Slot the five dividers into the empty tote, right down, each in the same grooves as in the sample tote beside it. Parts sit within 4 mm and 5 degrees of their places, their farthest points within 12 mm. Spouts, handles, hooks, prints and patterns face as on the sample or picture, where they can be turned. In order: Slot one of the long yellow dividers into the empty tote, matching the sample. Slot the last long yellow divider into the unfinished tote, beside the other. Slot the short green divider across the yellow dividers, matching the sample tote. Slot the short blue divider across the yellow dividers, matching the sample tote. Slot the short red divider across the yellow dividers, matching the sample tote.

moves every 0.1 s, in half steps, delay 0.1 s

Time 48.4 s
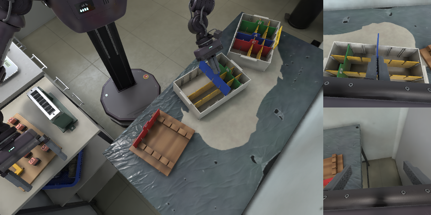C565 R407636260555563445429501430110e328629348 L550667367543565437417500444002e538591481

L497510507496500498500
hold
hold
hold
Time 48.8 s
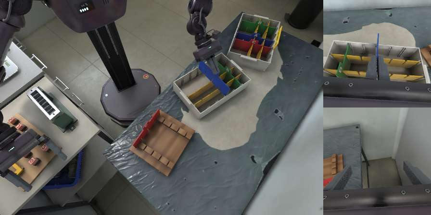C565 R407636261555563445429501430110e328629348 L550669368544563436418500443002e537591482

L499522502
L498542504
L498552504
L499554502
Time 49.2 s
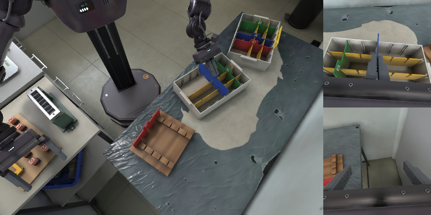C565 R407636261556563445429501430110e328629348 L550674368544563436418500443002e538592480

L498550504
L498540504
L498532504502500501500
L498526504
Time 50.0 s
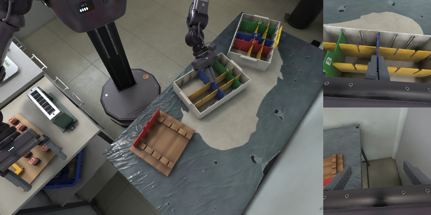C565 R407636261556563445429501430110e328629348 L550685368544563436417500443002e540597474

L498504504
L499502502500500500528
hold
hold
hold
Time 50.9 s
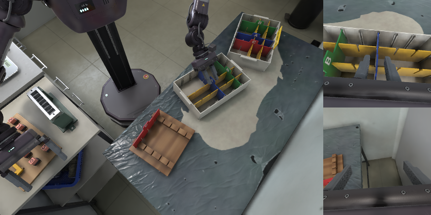C565 R407636260555563445429501430110e328629348 L550686368544563436417500444030e540597474

L488452508500502500500
L465448490500512500500
L441456470500524500500
L429472454500532500500
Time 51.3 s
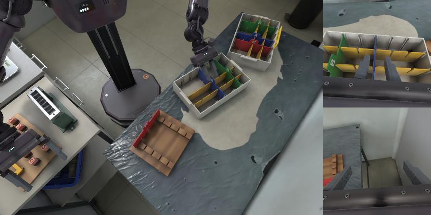C565 R407636261555563445429501430110e328629348 L546678368541563434415500447030e539594478

L423486442500536500500
L419494438500536500500e519514454
L418494440500536500500
L419492442500536500500
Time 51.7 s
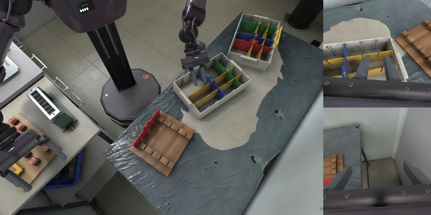C565 R407636260555563445429501430110e328629348 L529674356523563426405500470030e541596472

L418494444499538502500
L418492444500538500500
L418492444500536500500
L418494444500536500500
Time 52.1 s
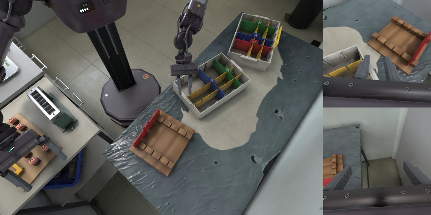C565 R407636260555563445429501430110e328629348 L511672343502563422400500498030e544599460

L420494445500536500500e501510421
L420492445500536500500e499506420
L420492445499536502500e494506418
L419492447499538502500
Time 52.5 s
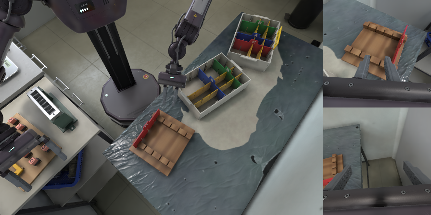C565 R407636260555563445429501430110e328629348 L493671330481563425403501525030e544602444

L421494448500536500500
L431502450500530500500
L442510453500522500500
L460518464498512499500
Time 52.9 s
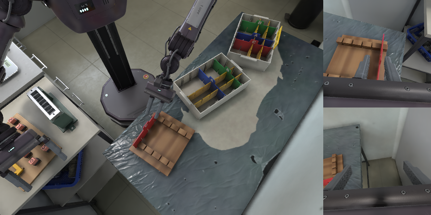C565 R407636260555563445429501430110e328629348 L476671318461563433413500550030e541604426

L475522473
L489514486
hold
hold
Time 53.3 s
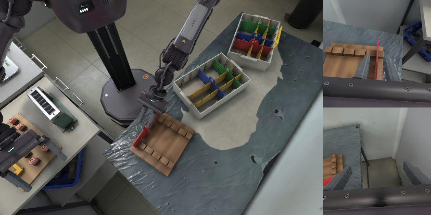C565 R407636260556563445429501430110e328629348 L470675311458563435416501554030e537607418

hold
L501500503
L501500503
L502500505
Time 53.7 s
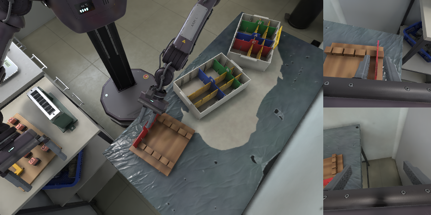C565 R407636260556563445429501430110e328629348 L470675311458563435416501554030e537607418

hold
L503500503
hold
hold
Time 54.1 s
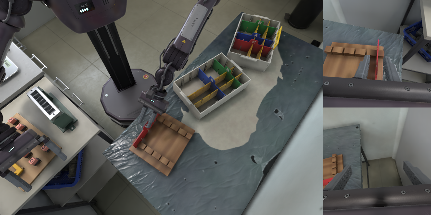C565 R407636260556563445429501430110e328629348 L470675311458563435416501554030e537607418

hold
L498514504500502500500
L496530505501502503500
L497534505
L501530503
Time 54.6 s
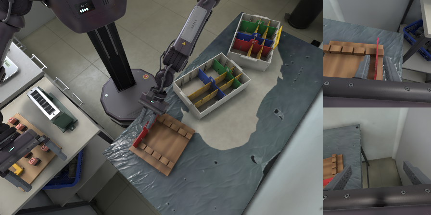C565 R407636260556563445429501430110e328629348 L469680311457563435417499555030e536609417

L501516503
L500504504
L501498503
L501498503500500500470
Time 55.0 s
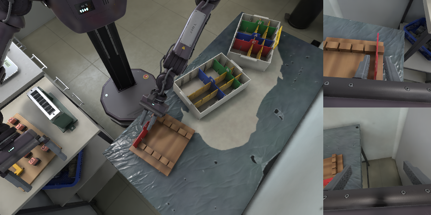C565 R407636260556563445429501430110e328629348 L469683311457563435416499555030e535611417

hold
hold
hold
hold
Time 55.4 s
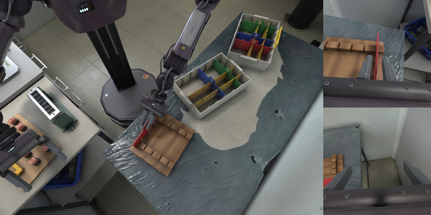C565 R407636260556563445429501430110e328629348 L469683311457563435416499555014e535610417

hold
L501496503
L501476503
L501454503
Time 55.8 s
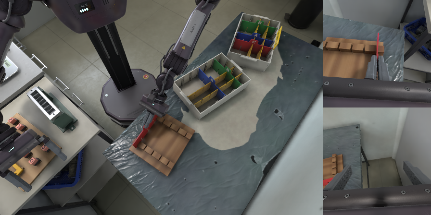C565 R407636260556563445429501430110e328629348 L469682311457563435417499555002e535610417

L501434503
L501420503
L506408507500498500500e514456509
L516406512500494500500e515454516
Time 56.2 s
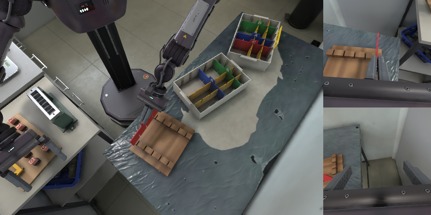C565 R407636260556563445429501430110e328629348 L470667312457563435416499555002e538605419

L538424527500482500500e520462538
L559452543500470500500
L569480550500466500500
L573496552500466500500
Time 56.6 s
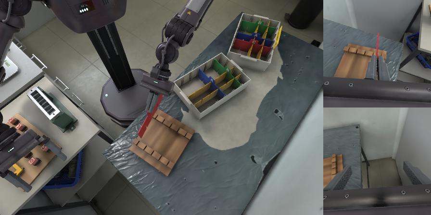C565 R407636260556563445429501430110e328629348 L479653318468563429408500540002e542596428

L573502552500464500500
L571504551500464500500
L570504553500464500500
L572504553498464499500
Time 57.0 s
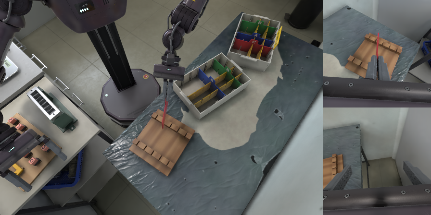C565 R407636260556563445429501430110e328629348 L497654330491563423401499511002e545596447

L574504554500466500500
L574504554501466498500
L572504553501464498500
L571504555500464500500
